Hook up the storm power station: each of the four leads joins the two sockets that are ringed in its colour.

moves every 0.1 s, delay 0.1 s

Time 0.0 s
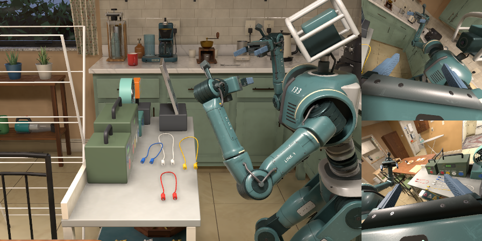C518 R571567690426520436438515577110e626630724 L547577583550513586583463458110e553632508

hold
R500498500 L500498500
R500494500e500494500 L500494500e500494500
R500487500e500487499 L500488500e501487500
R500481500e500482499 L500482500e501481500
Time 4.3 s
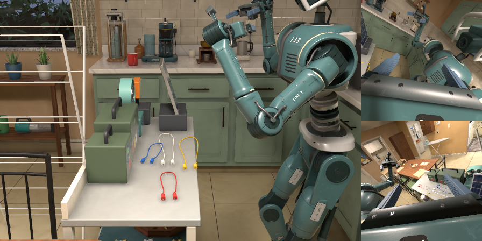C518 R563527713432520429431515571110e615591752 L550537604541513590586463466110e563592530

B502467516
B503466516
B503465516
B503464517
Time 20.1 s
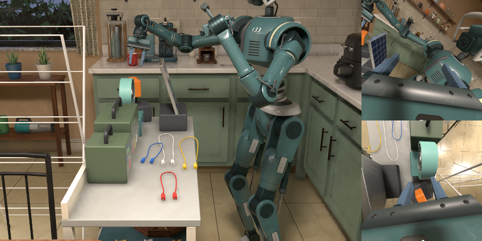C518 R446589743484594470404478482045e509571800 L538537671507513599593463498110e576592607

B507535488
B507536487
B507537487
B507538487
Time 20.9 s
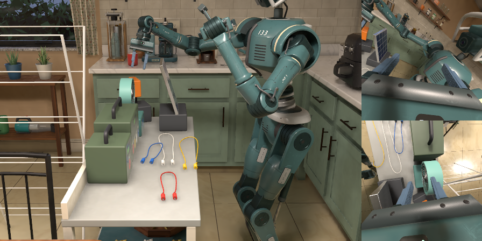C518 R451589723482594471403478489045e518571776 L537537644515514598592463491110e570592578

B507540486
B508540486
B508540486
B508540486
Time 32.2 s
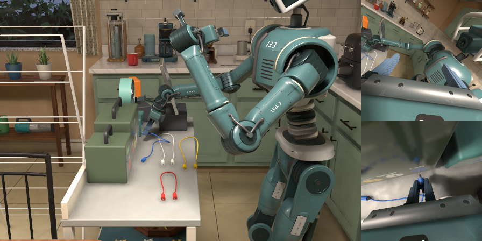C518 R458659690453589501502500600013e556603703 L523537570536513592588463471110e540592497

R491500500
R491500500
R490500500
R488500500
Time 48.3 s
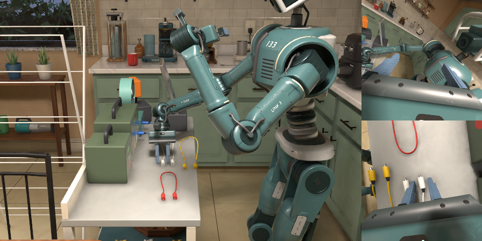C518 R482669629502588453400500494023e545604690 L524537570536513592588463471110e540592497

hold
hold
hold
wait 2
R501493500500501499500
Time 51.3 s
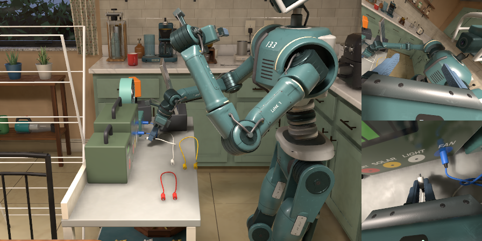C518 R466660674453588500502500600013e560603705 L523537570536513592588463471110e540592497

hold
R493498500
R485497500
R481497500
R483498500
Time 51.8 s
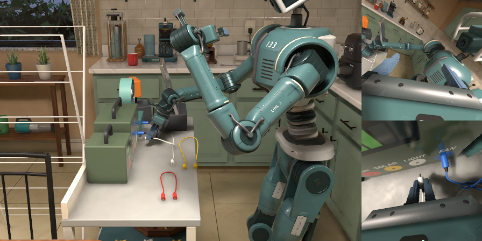C518 R462659674453588500502500600013e556603702 L523537570536513592588463471110e540592497

R487499500
R490499500
R491500500
R491500500
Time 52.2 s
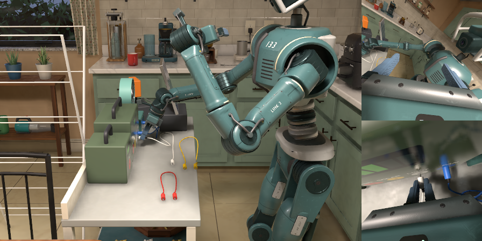C518 R457659674453588500502500600013e552602700 L523537570536514592588463471110e540592497

R488499500
R487499500
R488499500
hold
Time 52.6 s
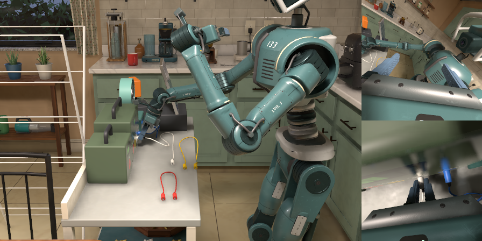C518 R455659674455589501502500600013e550602698 L524537570536514592588463471110e540592497

R491499500500500502500
hold
R492499500
R497499500
R502499500
R503499499
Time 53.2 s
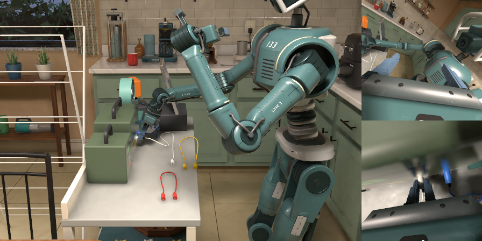C518 R455659674454589501502500600013e550602698 L524537570536514592588463471110e540592497

hold
hold
hold
R500499500500500500500
hold
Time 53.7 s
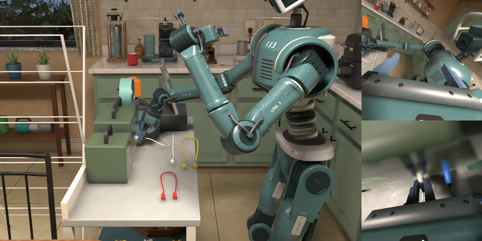C518 R455659674453588501502500600013e551602699 L523537570536513592588463471110e540592497

hold
R501499500
R501499500500500500517
hold
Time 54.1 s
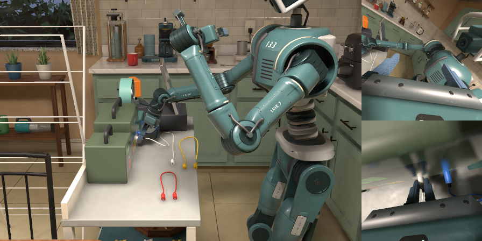C518 R455659674453588501502500600017e551602699 L523537570536513592588463471110e540592497

hold
hold
hold
R504493500500499500500
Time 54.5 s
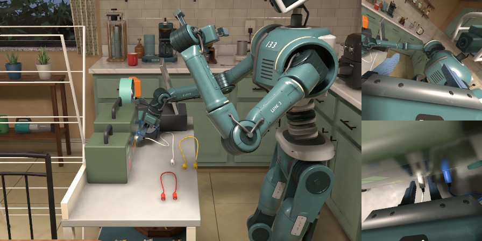C518 R455659674453588501502500600030e551602699 L523537570536513592588463471110e540592497

R509483498501497499500
R515477490502489497500
R521477480504479494505
R525483473505472493500
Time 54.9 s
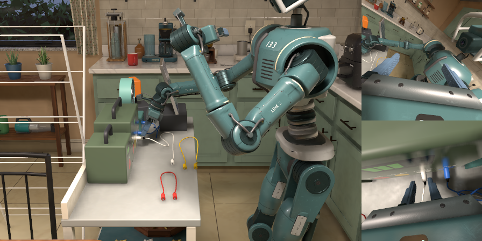C518 R461650670457590496485497599035e553599704 L523537570536513592588463471110e540592497

R526489469505468493503
R527495467504467494500
R526498467502467495503
R526503468501466495500
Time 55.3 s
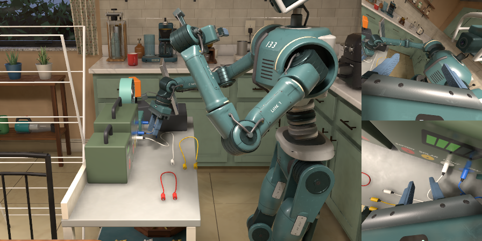C518 R473647656470594484440494580041e552596705 L523537570536513592588463471110e540592497

R526507469499466496500
R525511469497467497500
R524515470496467498500
R522518472494467499500
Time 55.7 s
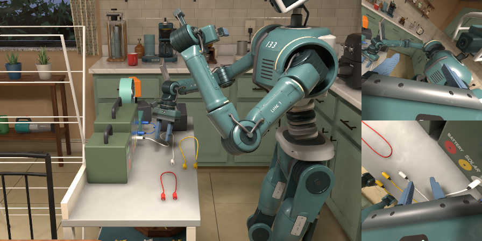C518 R482651644484595472412499547041e551597705 L523537570536513592588463471110e540592497

R521519474493468499500
R518517479493474500500
R513513483494480501500
R509509489495487501500
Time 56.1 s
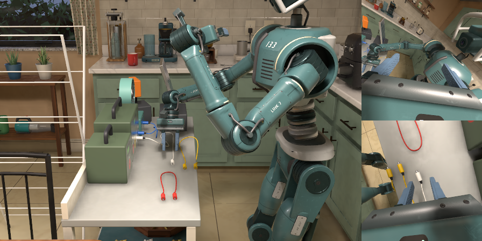C518 R491659633500591458400501502041e551600701 L523537570536513592588463471110e540592497

R506506493497492500500
R503503496498495500500
R502502497499496500500
hold
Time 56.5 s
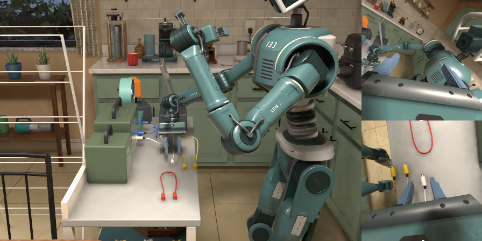C518 R493661630504589455400501493041e550601699 L523537570536513592588463471110e540592497

hold
hold
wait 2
R499506500499501501489
R498512499
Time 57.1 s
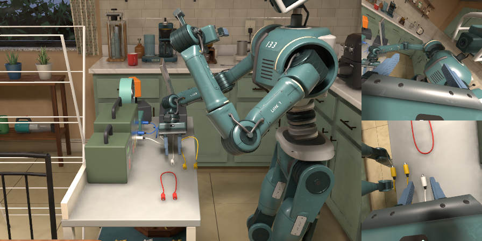C518 R493661630504589455400500493041e550602699 L523537570536513592588463471110e540592497

R498515499
R499513499
R500511499
R500509500
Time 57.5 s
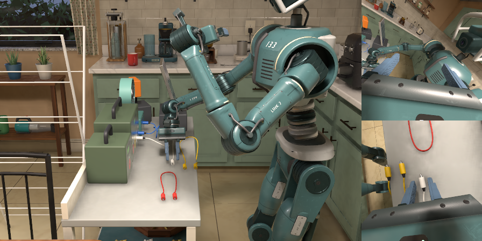C518 R492667630503589455400500493030e551603698 L523537570536513592588463471110e540592497

R500507500
R500506500
R500503500500501500500
hold
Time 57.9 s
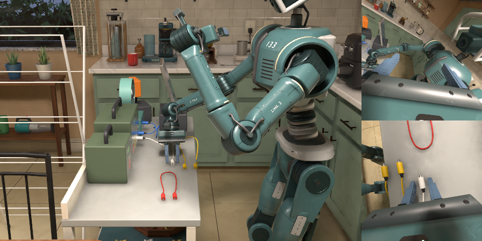C518 R492669630503589454400500493030e551604697 L524537570536514592588463471110e540592497

R500503500
R500503500500500500469
hold
hold
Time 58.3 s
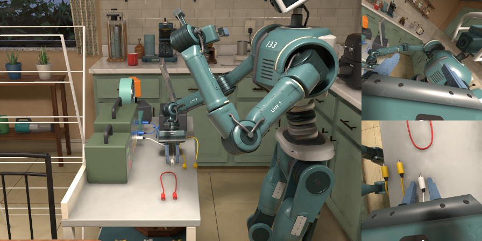C518 R492669630503589454400500494020e551604697 L524537570536513592588463471110e540592497

hold
hold
hold
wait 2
R500493500
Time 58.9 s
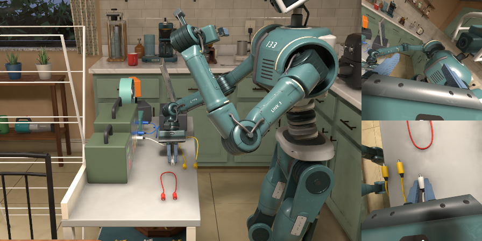C518 R492669630503589454400500494013e551604697 L524537570536513592588463471110e540592497

R498482502501502500500
R493466508502506501500
R488455515503511502500
R483450522503516502500
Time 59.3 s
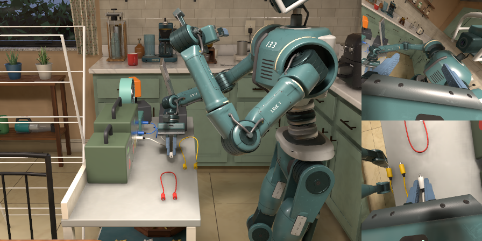C518 R490659633499590456400499500013e551602700 L523537570536513592588463471110e540592497

R479450526503518503500
R478450528502518503500
R478450528501519503500
R478451528500519503500e500484511
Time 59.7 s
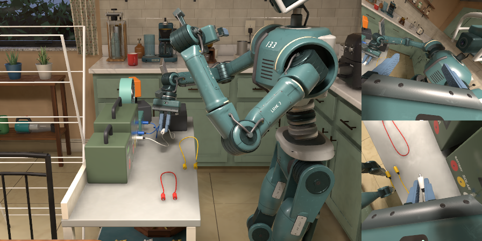C518 R481634645482591462405494530013e551590709 L523537570536513592588463471110e540592497

R479451528499518502500
R479452529498518502500
R478452530496518502500
R477453531495518502500
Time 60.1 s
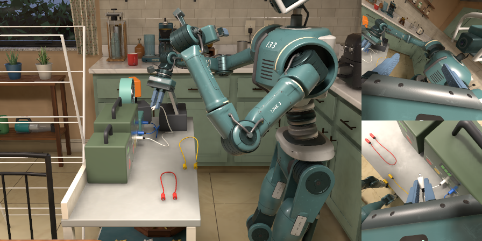C518 R471613658469589466417492555013e551583713 L523537570536513592588463471110e540592497

R477453531494517502500
R478454530494516502500
R480456528494515502500
R484464522495513502500
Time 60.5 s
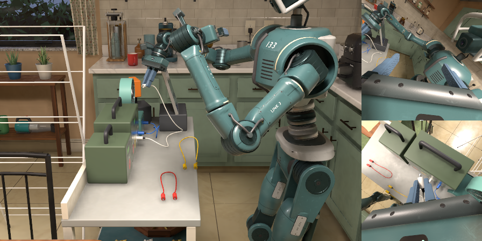C518 R462593671459585467433496574013e549576714 L523537570536513592588463471110e540592497

R488474516496509502500
R492483511497506501500
R495489507498504500500
R497494504499502500500
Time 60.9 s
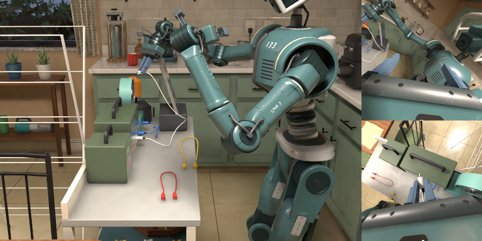C518 R458584677454583467442500581013e547573714 L523537570536513592588463471110e540592497

R498496502499501501500
R499498501
hold
hold
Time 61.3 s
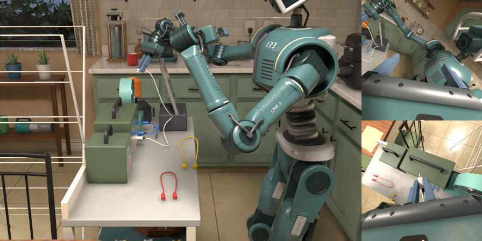C518 R458583677453582467442500582013e547573714 L523537570536513592588463471110e540592497

hold
hold
hold
hold
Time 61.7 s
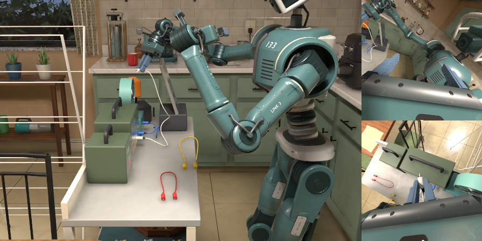C518 R458583677453582467442500582013e547573714 L523537570536513592588463471110e540592497

hold
hold
hold
hold
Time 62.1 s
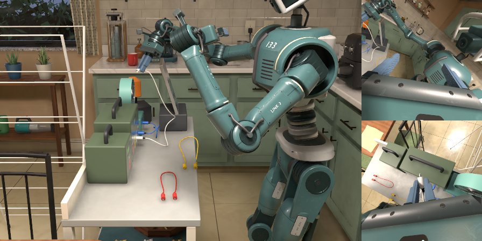C518 R458583677453582467442500582013e547573714 L523537570536513592588463471110e540592497

hold
hold
hold
hold
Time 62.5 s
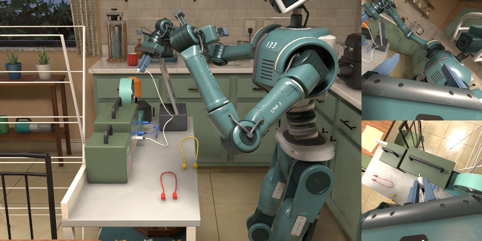C518 R458583677453582467442500582013e547573714 L523537570536513592588463471110e540592497

hold
hold
hold
B500498500
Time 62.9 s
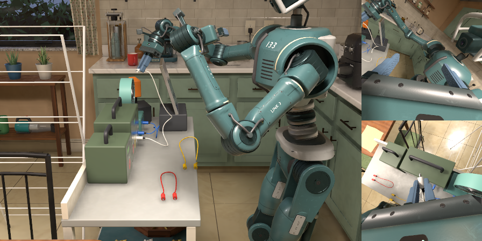C518 R458583677453582467442500582013e547573714 L523537570536513592588463471110e540592497

B500495500
B500492500
B500490500
B500487500
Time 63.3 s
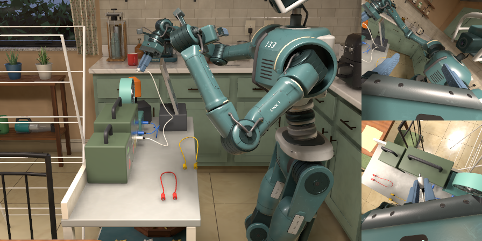C518 R458583680453582467442500582013e547573717 L523537573536513592588463471110e540592500

B501484500
B501481500
B500479500
B500477500
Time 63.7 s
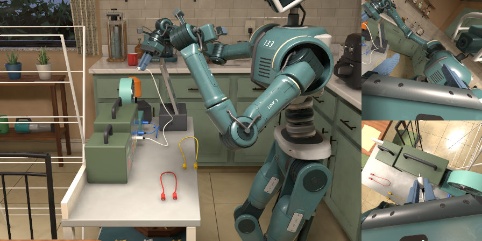C518 R457583688453582467442500582013e547573725 L523537581536513592588463471110e540592508

B500475500
B500472500
B500470500
B500468500
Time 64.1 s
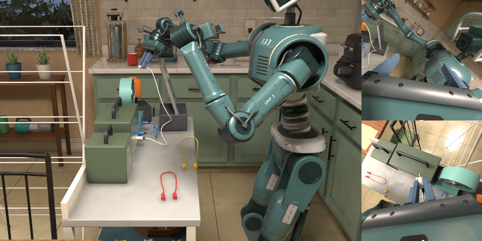C518 R457583700453582467442500582013e547573737 L523537593536513592588463471110e540592520

B500467500
B500465500
B500464500
B500463500
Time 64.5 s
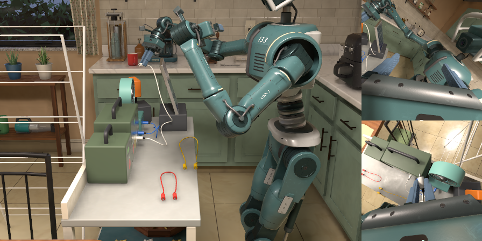C518 R457583715453582467442500582013e547573752 L523537608536513592588463471110e540592535

B500462500
B500461500
B500461499
B500461499
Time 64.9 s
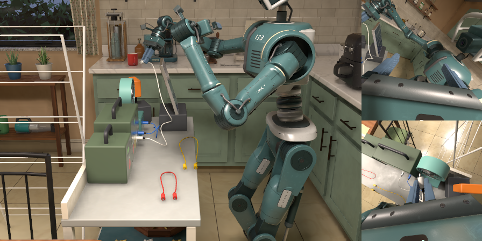C518 R457583732453582467442500582013e547573769 L523537625536513592588463471110e540592552

B500460500
B500460500
B501461500
B501462500
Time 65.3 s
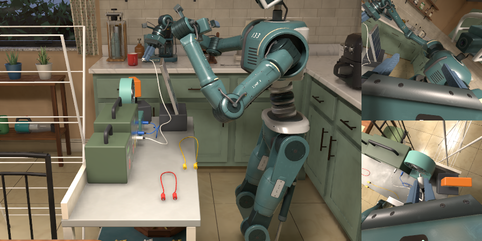C518 R457583750453582467442500582013e547573787 L523537643536514592588463471110e540592569

B500462500
R500500500 B500463500
B500464500
B500466500
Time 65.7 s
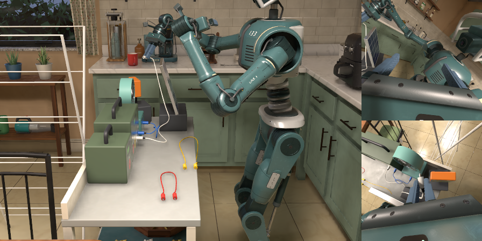C518 R457583766453582467442500582013e547573803 L523537659536514592588463471110e539592586

B500467500
B500469500
B500470500
B500473499
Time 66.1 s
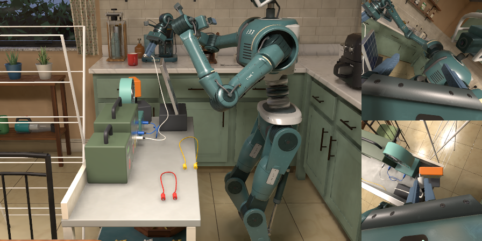C518 R457583778453582467442500582013e547573813 L523537671536514592588463471110e539592596

B500475499
B500477500
B500479500
B500482500
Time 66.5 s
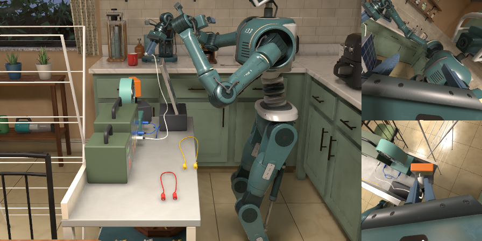C518 R457583790453582467442500582013e547573827 L523537683536514592588463471110e539592610

B500485500
B500488500
B500491500
B500493500
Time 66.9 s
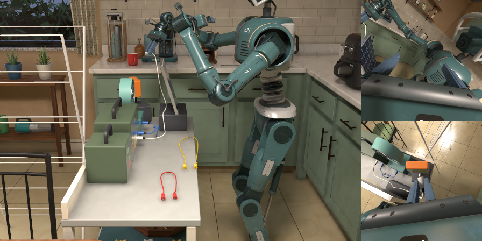C518 R457583796453582467442500582013e547573833 L523537689536514592588463471110e539592615

B500496500
hold
hold
hold
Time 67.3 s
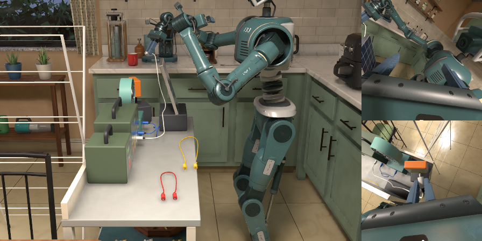C518 R457583797453582467442500582013e547573834 L523537690536513592588463471110e539592616

hold
R500502500
R501511500499501499500
R503522500499502497500
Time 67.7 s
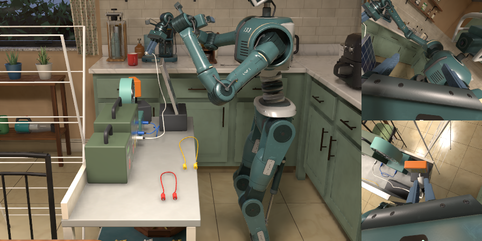C518 R457585797453582467443500582013e548573834 L523537690536513592588463471110e539592616

R505537500498503496500
R506549499497504495500
R508554498496505494500
R509555497496505494500
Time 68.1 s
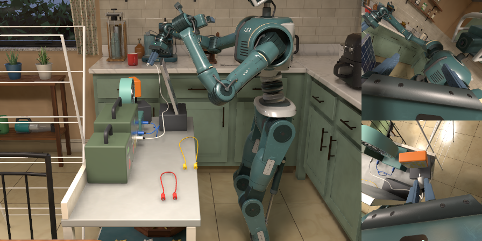C518 R460601796457584466447507585013e551578835 L523537690536513592588463471110e539592616

R508555496495505493500
R507555497494505493500
R507555497493504493500
R507555496492503494500
